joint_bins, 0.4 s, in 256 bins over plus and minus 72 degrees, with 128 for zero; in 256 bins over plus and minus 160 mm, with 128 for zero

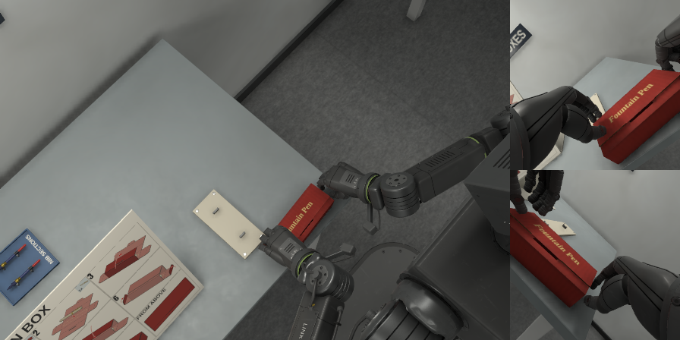R joints 10 29 -69 122 155 72 -112, 354 -12 33, 23 10 -97, 95 18 24, 5, tips 12 26 104, 13 52 105, 5 37 62, -8 34 56, -18 33 50. L joints 0 52 -55 138 -21 -71 75, 348 148 70, 24 -5 -97, -97 2 -24, 14, tips 12 -26 105, 18 -53 106, 4 -52 105, -10 -53 102, -24 -55 92. Torso joints 784. Base. Camera 162 405 1467, 23 -23 -95, -74 -68 -1

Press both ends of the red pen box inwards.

128 128 128 128 128 128 128 16 128 128 128 128 128 128 128 128 128 128 128 128 128 128 128 127 127 128 126 127 129 129 45 128 128 128 128 128 128 128 128 128 128 128 128 128 128 128 128 128 128 128
